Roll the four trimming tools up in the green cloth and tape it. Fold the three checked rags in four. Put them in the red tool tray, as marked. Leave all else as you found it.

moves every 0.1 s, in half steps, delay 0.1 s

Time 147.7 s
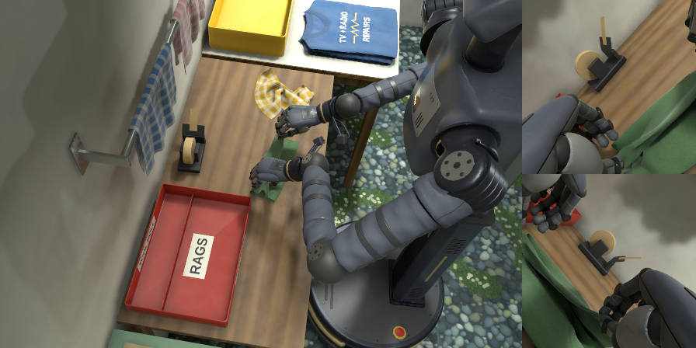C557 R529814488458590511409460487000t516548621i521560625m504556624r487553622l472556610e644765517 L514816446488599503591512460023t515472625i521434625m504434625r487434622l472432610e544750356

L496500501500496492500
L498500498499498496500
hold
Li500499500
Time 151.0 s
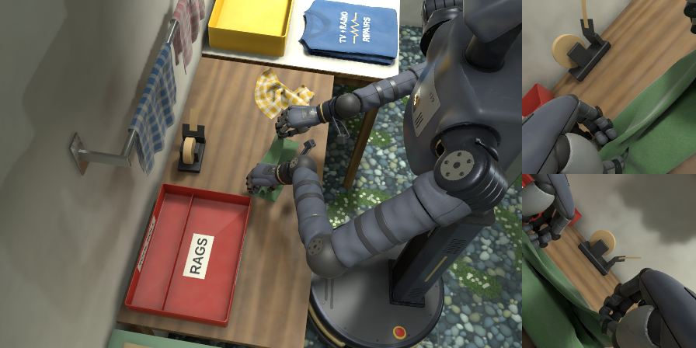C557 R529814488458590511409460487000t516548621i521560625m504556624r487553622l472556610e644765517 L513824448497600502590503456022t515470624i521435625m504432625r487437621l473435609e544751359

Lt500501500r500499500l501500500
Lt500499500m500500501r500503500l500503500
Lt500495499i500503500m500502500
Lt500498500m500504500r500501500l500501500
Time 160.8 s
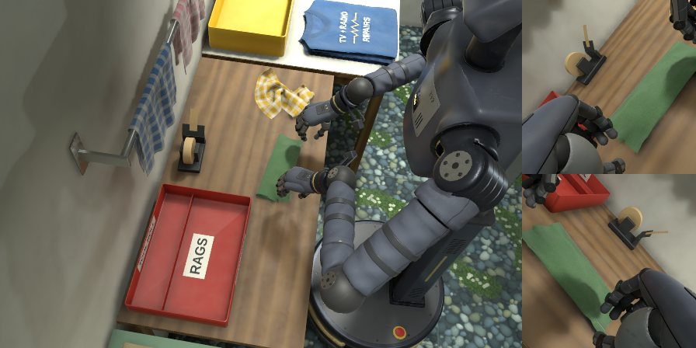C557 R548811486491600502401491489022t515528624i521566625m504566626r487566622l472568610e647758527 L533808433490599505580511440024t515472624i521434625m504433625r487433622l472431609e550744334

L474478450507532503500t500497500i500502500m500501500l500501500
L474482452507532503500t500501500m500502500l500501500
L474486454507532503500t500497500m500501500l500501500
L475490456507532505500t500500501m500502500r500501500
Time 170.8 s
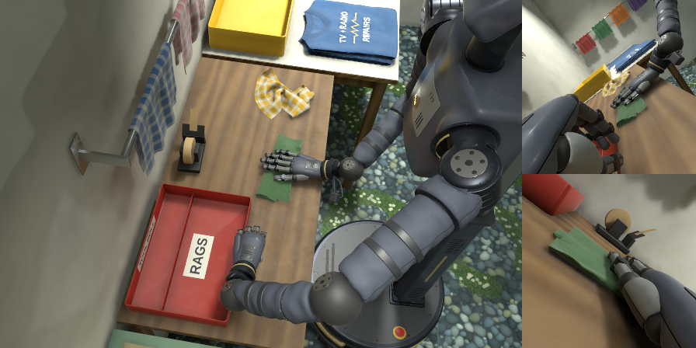C557 R531842464453587512415452522030t556604574i527644597m504653602r482645597l460623585e627774502 L508808392510587549483550415010t515465625i521440625m504440625r487440622l472438609e541720325

R487500505
R486500503
R486500503
R486500503
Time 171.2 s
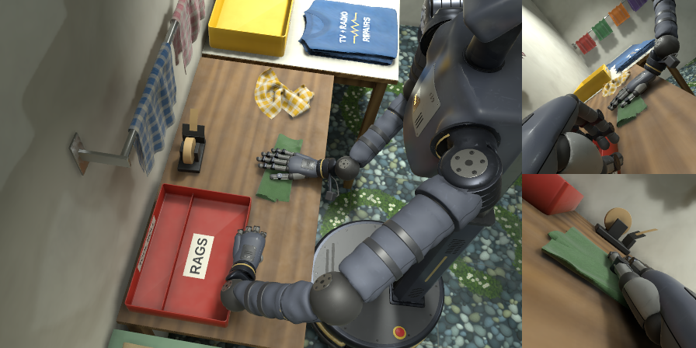C557 R527842465453587512415452522030t556604574i527644597m504653602r482645597l460623585e625775502 L508808392510587549483550415010t515465625i521440625m504440625r487440622l472438609e541720325

R488500502
R492500502
hold
hold
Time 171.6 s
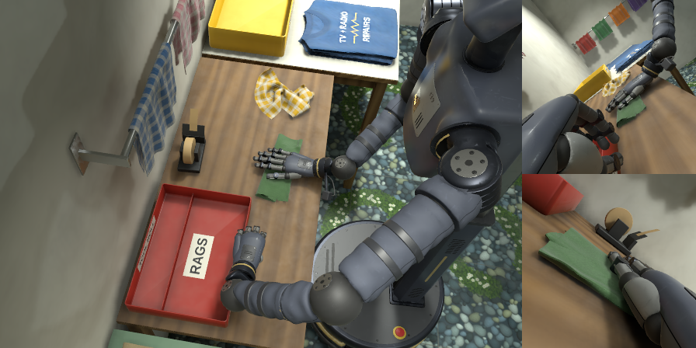C557 R525842465453587512415452522030t556604574i527644597m504653602r482645597l460623585e624775501 L508808392511587549483550415010t515465625i521440625m504440625r487440622l472438609e541720325

hold
R500502500
R500504500
R500506500
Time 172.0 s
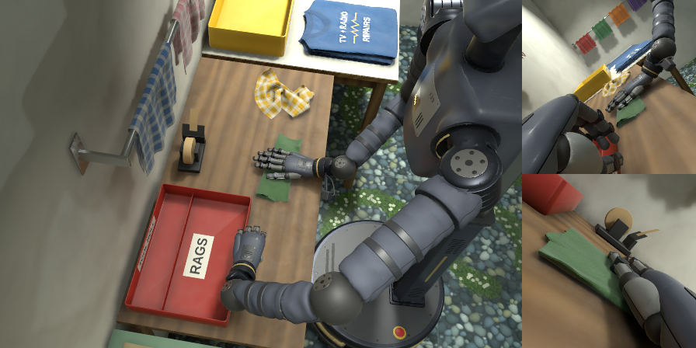C557 R525842466453587512415452522030t556604574i527644597m504653602r482645597l460623585e624775501 L508808392510587549483550415010t515465625i521440625m504440625r487440622l472438609e541720325

R500508502
hold
R500506502t499500500
hold
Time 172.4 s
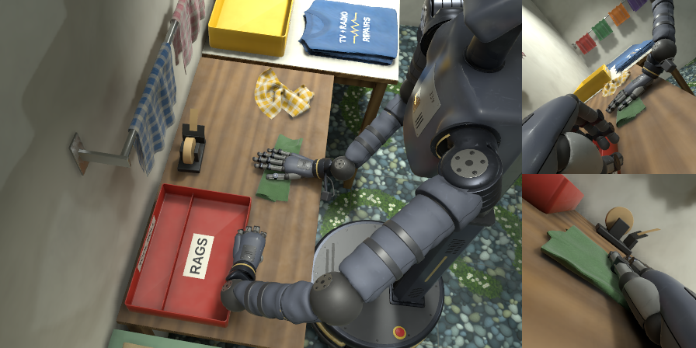C557 R525843465453587512416451522030t556604574i527644597m504653602r482645597l460623585e623775501 L508808392510587549483550415010t515465625i521440625m504440625r487440622l472438609e541720325

hold
R498506502
R496506503t501500501
R495506503
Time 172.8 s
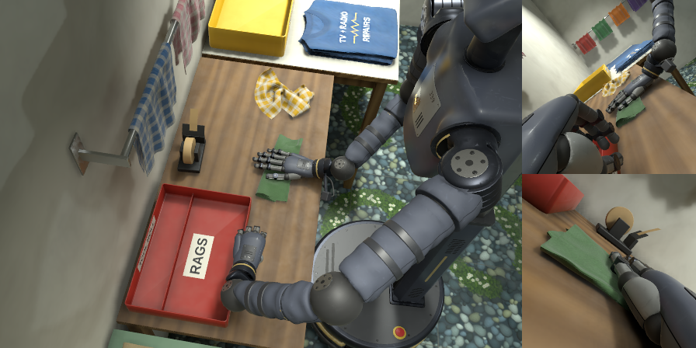C557 R525843465453587512416451522029t554604574i527644597m504653602r482645597l460623585e623775501 L509808392510587549483550415010t515465625i521440625m504440625r487440622l472438609e541720325

R495508505
R493506506
R495506505
R495506505
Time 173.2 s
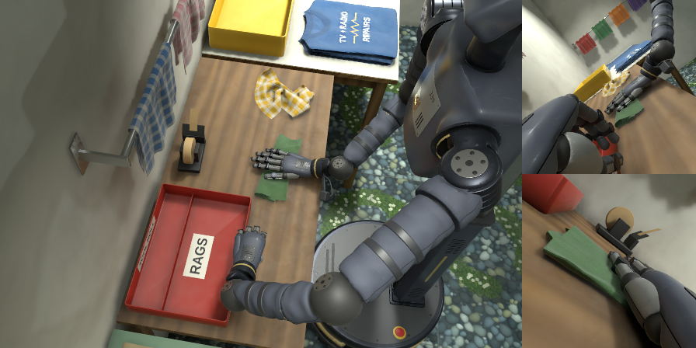C557 R523843466453587512415451522029t556604574i527644597m504653602r482645598l460623585e622775501 L508808392510587549483550415010t515465625i521440625m504440625r487440622l472438609e541720325

R495506505
R493506506
R493506504
R493506504
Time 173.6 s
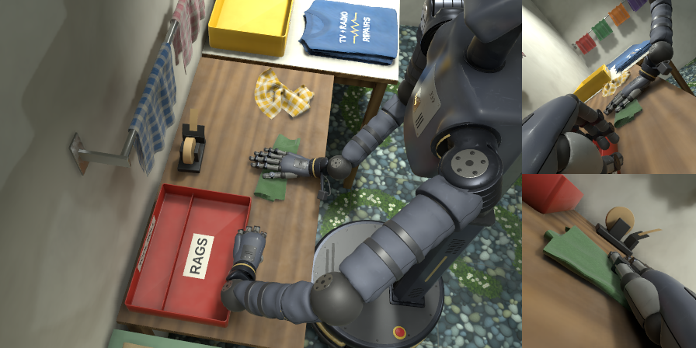C557 R522843466453587512415452522029t556604574i527644597m504653602r482645598l460623585e621775501 L509808392510587549483550415010t515465625i521440625m504440625r487440622l472438609e541720325

R493506506
R493506506
R495506505
R495506505t500499501
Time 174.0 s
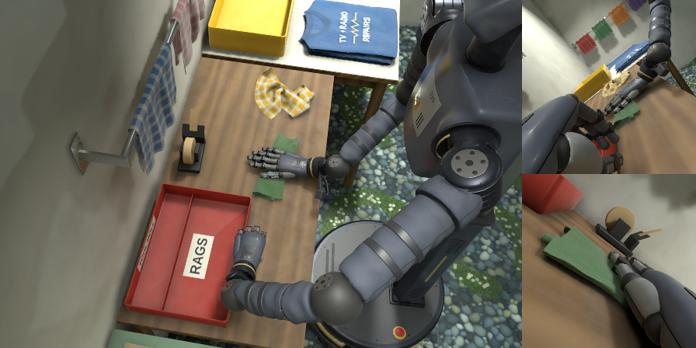C557 R521843466453587512415452522029t555604574i527644597m504653602r482645598l460623585e620775501 L509808392510587549483550415010t515465625i521440625m504440625r487440622l472438609e541720325

R493506506
R493506504
R495508505t501500500
R495504503
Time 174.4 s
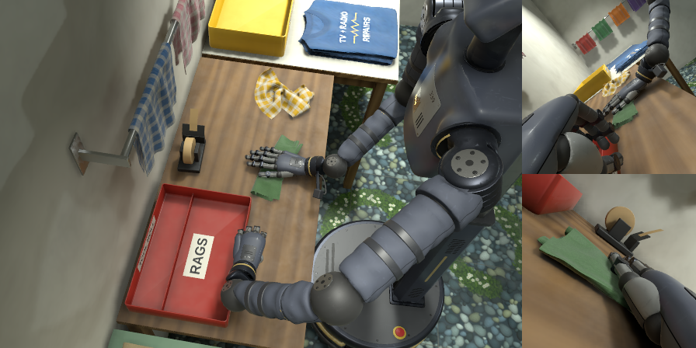C557 R519843467453588512415452522030t555604575i527644597m504653602r482645598l460623585e619776501 L509808392510587549483550415010t515465625i521440625m504440625r487440622l472438609e541720325

R495504505
R495504505
Rt501500500
hold
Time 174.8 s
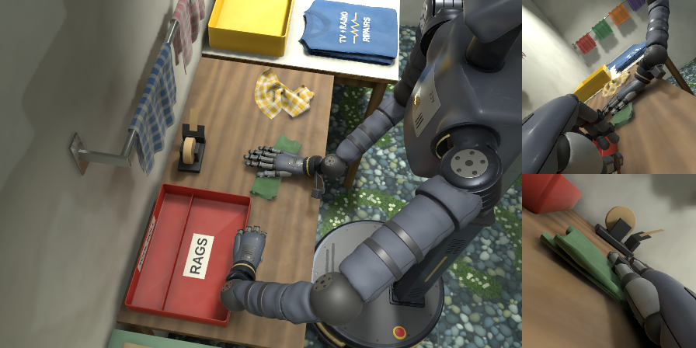C557 R518842467453588512415452522030t556604575i527644597m504653602r482645598l460623585e618776501 L508808392510587549483550415010t515465625i521440625m504440625r487440622l472438609e541720325

Rt499500500
Rt497501500
hold
Rt499501500
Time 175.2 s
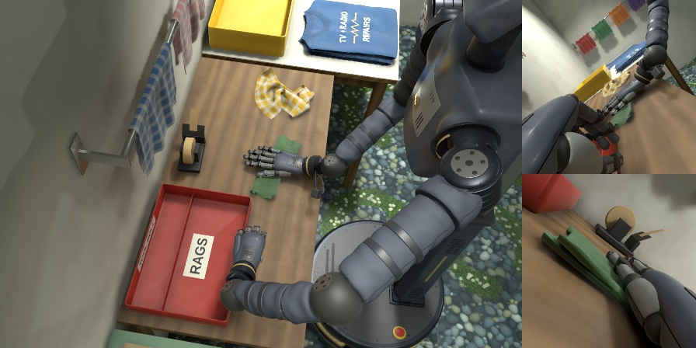C557 R518842467453588512415452522030t557603574i527644597m504653602r482645598l460623585e618776501 L508808392510587549483550415010t515465625i521440625m504440625r487440622l472438609e541720325

hold
R500504500500500500500
Rt498500500
R500504502t496501500
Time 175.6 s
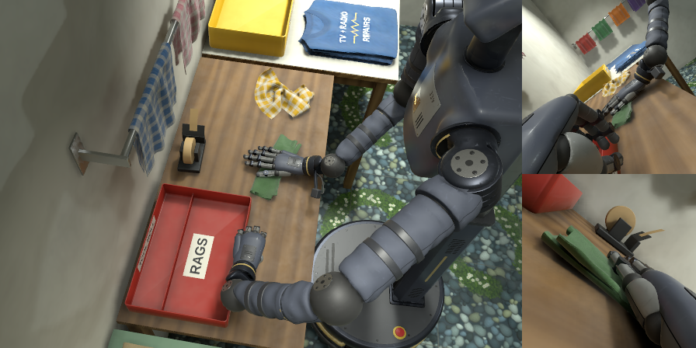C557 R518843467454588512415452522030t556604574i527644597m504653602r482645598l460623585e618776501 L508808392510587549483550415010t515465625i521440625m504440625r487440622l472438609e541720325

Rt494502500
hold
Rt502499501
Rt503498501
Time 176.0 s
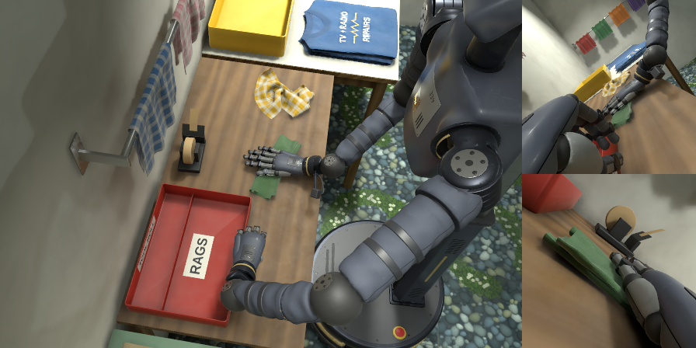C557 R518843467454588512415452522028t551606574i527644597m504653602r482645598l460623585e618776501 L508808392510587549483550415010t515465625i521440625m504440625r487440622l472438609e541720325

Rt505497500
Rt503498500
Rt503499500
Rt501500500
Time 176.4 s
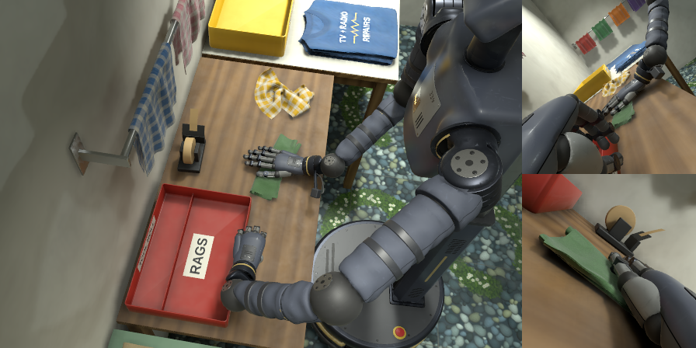C557 R518843467454588512415452523030t556603574i527644597m504653602r482645598l460623585e618776501 L508808392510587549483550415010t515465625i521440625m504440625r487440622l472438609e541720325

Rt501500500
hold
hold
R500498502
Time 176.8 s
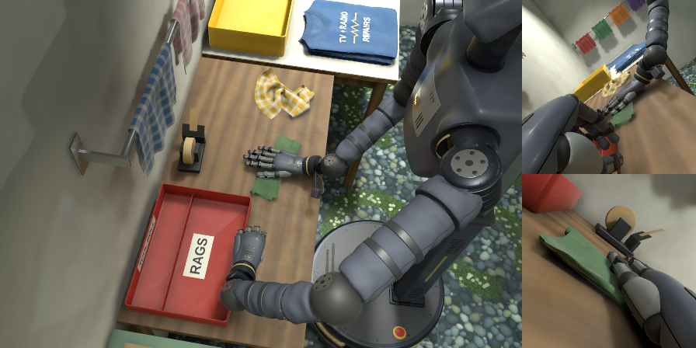C557 R518843467454588512415452522030t557603574i527644597m504653602r482645598l460623585e618776501 L508808392510587549483550415010t515465625i521440625m504440625r487440622l472438609e541720325

R502496502t499501500
R502490502
R503484504
R505482505500506500500
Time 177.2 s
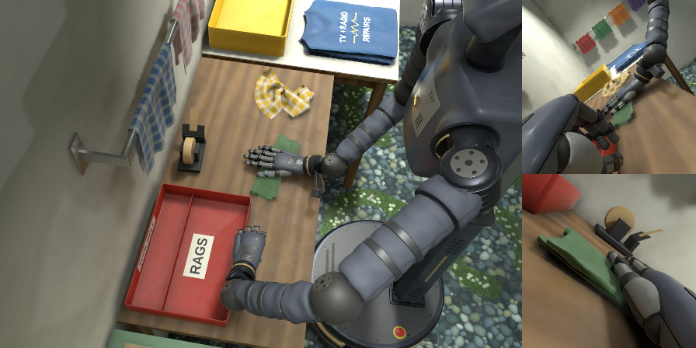C557 R518841468454588512415452522030t557604574i527644597m504653602r482645598l460623585e619775501 L508808392511587549483550415010t515465625i521440625m504440625r487440622l472438609e541720325

R510486508500512500500
R513490512500514500500
R516492517500516500500
R518494519500516500500
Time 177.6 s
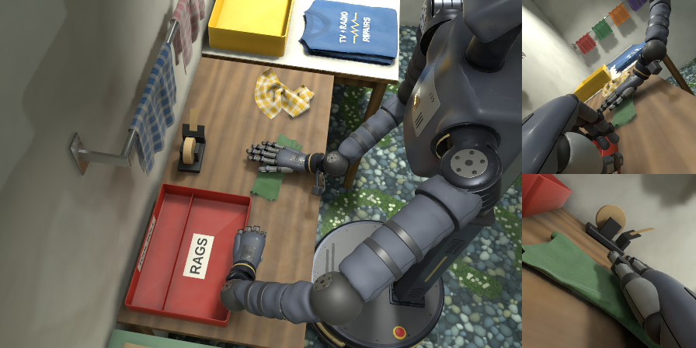C557 R520838470455588515417452528030t556604574i527644597m504653602r482645598l460623585e622775500 L508808392511587549483550415010t515465625i521440625m504440625r487440622l472438609e541720325

R520496520500516500500
R519496523500514500500
R518500521500512500500
R514504520500508500500
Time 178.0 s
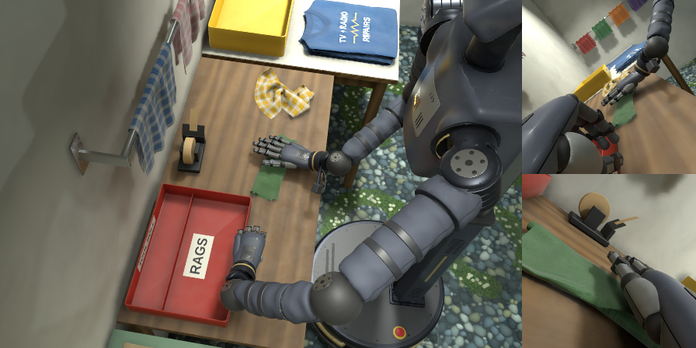C557 R524837474457588520421452537030t556604574i527644597m504653602r482645598l460623585e625775499 L508808392510587549483550415010t515465625i521440625m504440625r487440622l472438609e541720325

R509510516
R506514511
R505518505
R502516502
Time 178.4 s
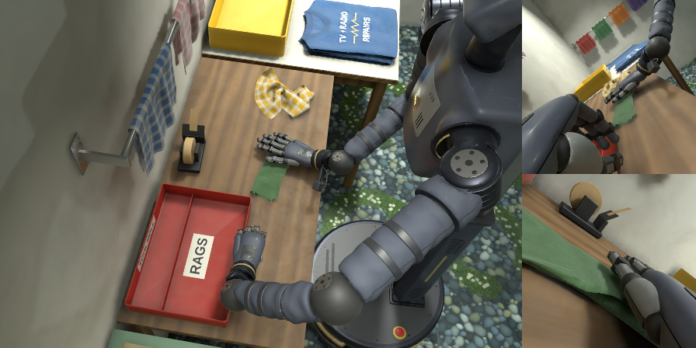C557 R527839477457588522422452540030t556604574i527644597m504653602r482645598l460623585e627775500 L508808392511587549483550415010t515465625i521440625m504440625r487440622l472438609e541720325

R500510498
hold
R500504500
hold
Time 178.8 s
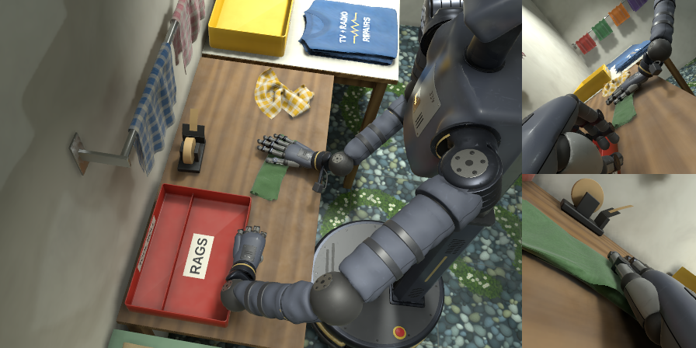C557 R527841477457588521422452540029t556604574i527644597m504653602r482645598l460623585e626775499 L509808392510587549483550415010t515465625i521440625m504440625r487440622l472438609e541720325

Rt501499500
hold
Rt500499500
R500506500
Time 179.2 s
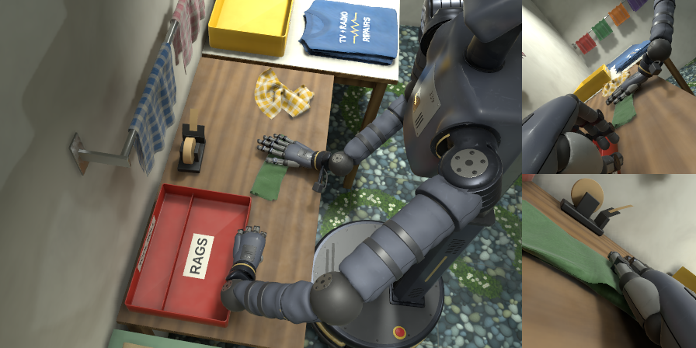C557 R527841478457588521422452540030t556604574i527644597m504653602r482645598l460623585e626775499 L509808392510587549483550415010t515465625i521440625m504440625r487440622l472438609e541720325

hold
R500508500t500501501
Rt499501501
Rt500500501
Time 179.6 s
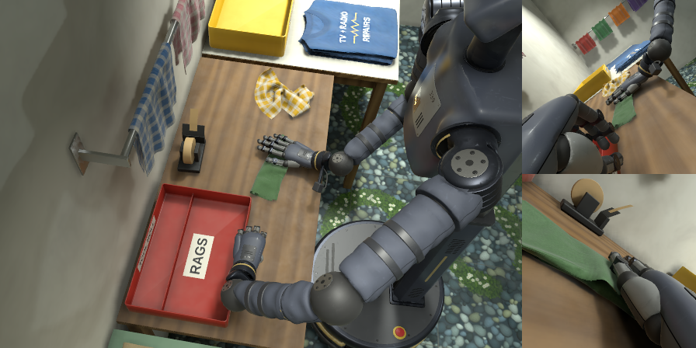C557 R527841477457588521422452541030t555604574i527644597m504653602r482645598l460623585e626775499 L509808392510587549483550415010t515465625i521440625m504440625r487440622l472438609e541720325

hold
Rt501500500
hold
R499506504
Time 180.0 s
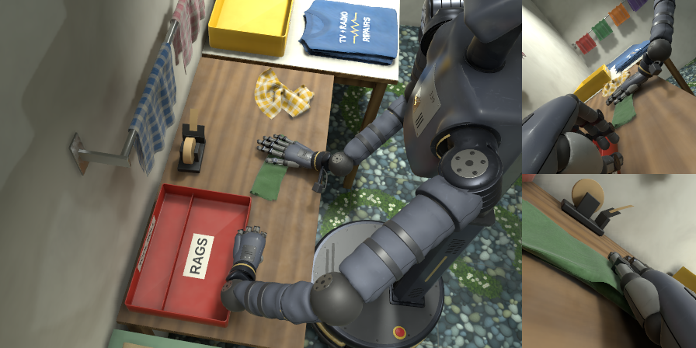C557 R527841477457588521422452541030t556604575i527644597m504653602r482645598l460623585e626775499 L509808392510587549483550415010t515465625i521440625m504440625r487440622l472438609e541720325

R497506505t498501500
R495508505t497501500
R495508505t496501500
R495508505t499500500
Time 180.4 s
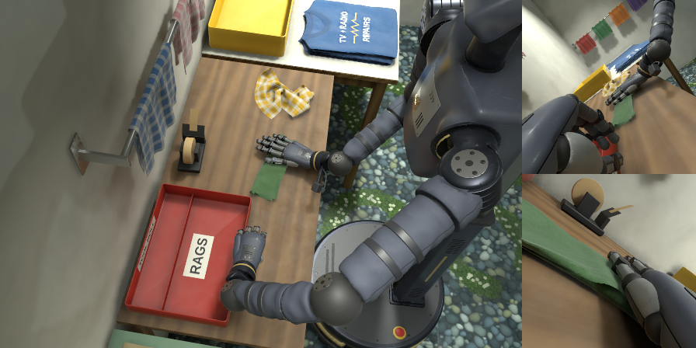C557 R526841478457588521422452541029t555604574i527644597m504653602r482645598l460623585e626775499 L509808392510587549483550415010t515465625i521440625m504440625r487440622l472438609e541720325

R493508504t503499500
R493508504
R494508501t504498500
R495508503
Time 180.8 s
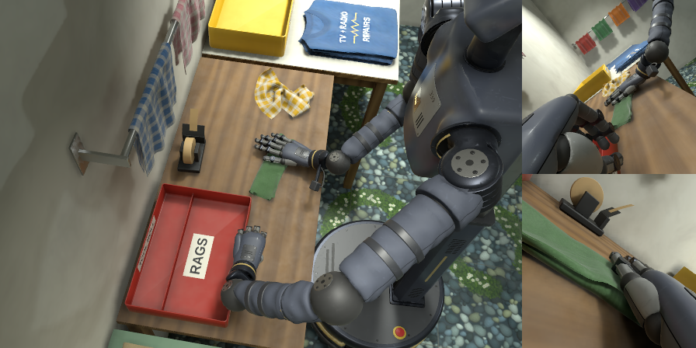C557 R524841479457588521422452541029t555604574i527644597m504653602r482645598l460623585e624775500 L509808392510587549483550415010t515465625i521440625m504440625r487440622l472438609e541720325

R495508503t503499500
R495508503
R494508501
R495506503
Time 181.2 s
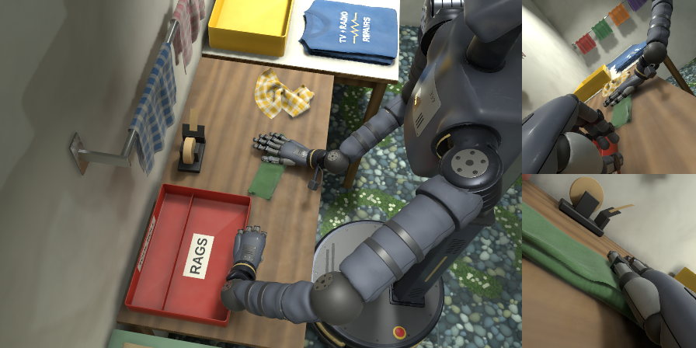C557 R523841479457588521422452541030t557604574i527644597m504653602r482645598l460623585e623775499 L509808392510587549483550415010t515465625i521440625m504440625r487440622l472438609e541720325

R495506503
R495506503t500499501
R495506503
R493506504
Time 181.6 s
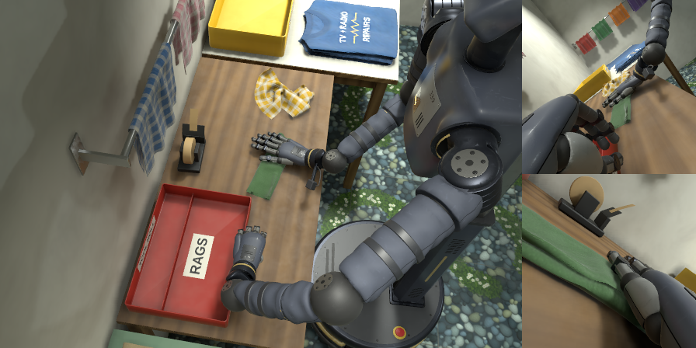C557 R522841480457588521422452541030t557604574i527644597m504653602r482645598l460623585e623775499 L509808392510587549483550415010t515465625i521440625m504440625r487440622l472438609e541720325

R493506504t500500501
R495506503
R495508503
R495506503
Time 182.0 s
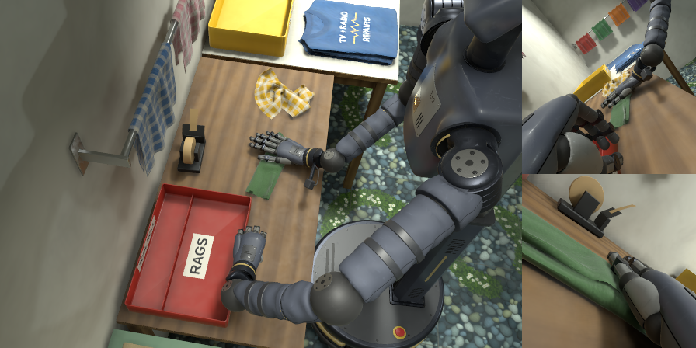C557 R520841480457588521422452541030t556603575i527644597m504653602r482645598l460623585e622776500 L509808392510587549483550415010t515465625i521440625m504440625r487440622l472438609e541720325

R495506505
R495506505t500500499
R495506505
R495506503
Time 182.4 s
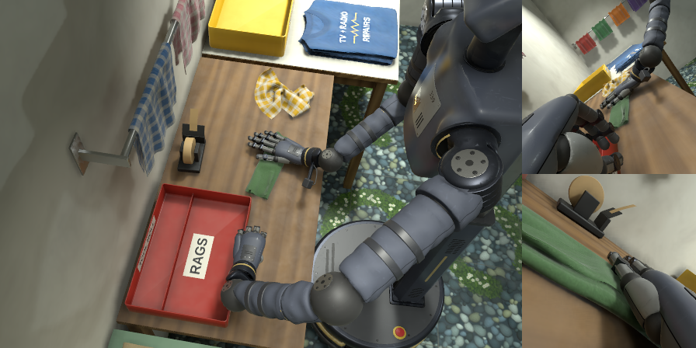C557 R519841481457588521422452541029t555604574i527644597m504653602r482645598l460623585e621776500 L509808392510587549483550415010t515465625i521440625m504440625r487440622l472438609e541720325

R493506504t501500500
R493506504
R493506504
hold
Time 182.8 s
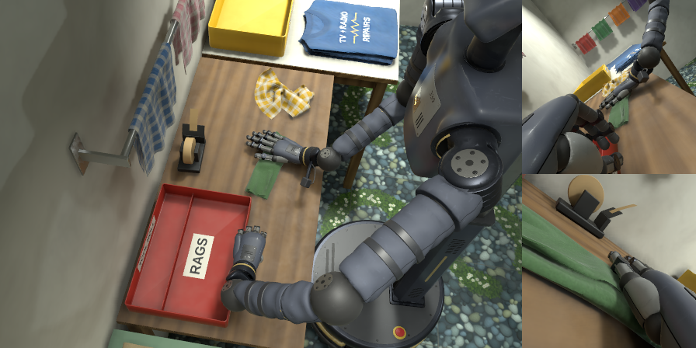C557 R518841481457588521422452541029t556604574i527644597m504653602r482645598l460623585e620776500 L508808392510587549483550415010t515465625i521440625m504440625r487440622l472438609e541720325

R500506502t501499501
hold
hold
Rt500500501
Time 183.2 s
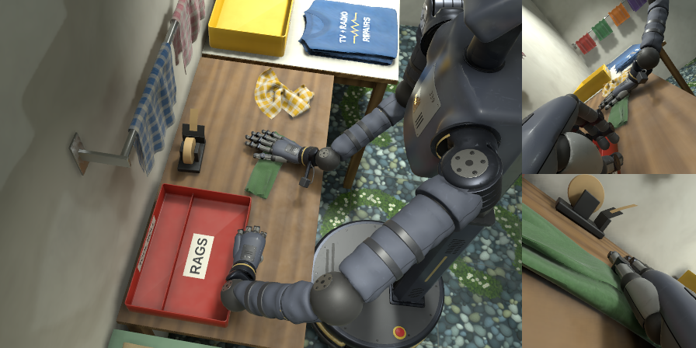C557 R517841482457588521422452541030t556604574i527644597m504653602r482645598l460623585e620776500 L509808392510587549483550415010t515465625i521440625m504440625r487440622l472438609e541720325

hold
Rt501499500
Rt496501500
Rt495502500
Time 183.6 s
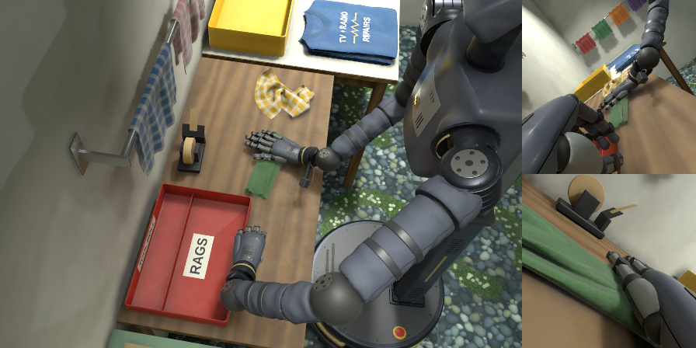C557 R517841481457588521422452541030t558603574i527644597m504653602r482645598l460623585e619776499 L508808392510587549483550415010t515465625i521440625m504440625r487440622l472438609e541720325

R498506502t493503500
R497506505t500500501
R495506503t501499500
R495506503t502498500
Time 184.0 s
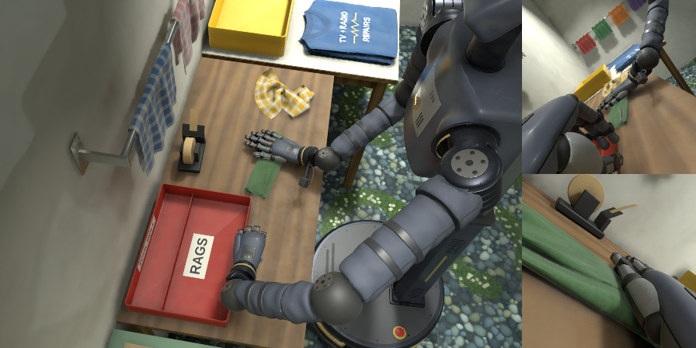C557 R517841482457588521422452541029t553605575i527644597m504653602r482645598l460623585e619776500 L509808392510587549483550415010t515465625i521440625m504440625r487440622l472438609e541720325

R495506503t503498500
R495506503
R495506503
R494506501t502500501
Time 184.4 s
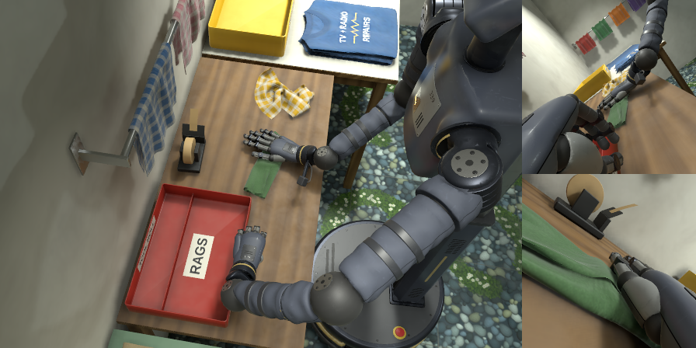C557 R515841483457588521422452541030t554604574i527644597m504653602r482645598l460623585e618776500 L509808392510587549483550415010t515465625i521440625m504440625r487440622l472438609e541720325

R492504502
R492504502t502499501
R493504504
R495504503t501500500
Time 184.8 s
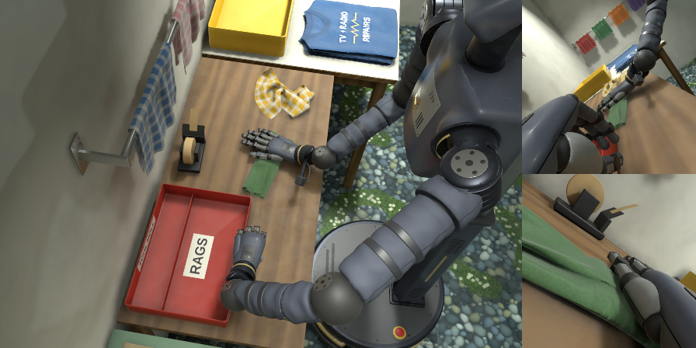C557 R514841483457588521422452541030t556603575i527644597m504653602r482645598l460623585e617776500 L508808392510587549483550415010t515465625i521440625m504440625r487440622l472438609e541720325

R495506503
R495506503
R495504505t499500500
R495506505t499500500
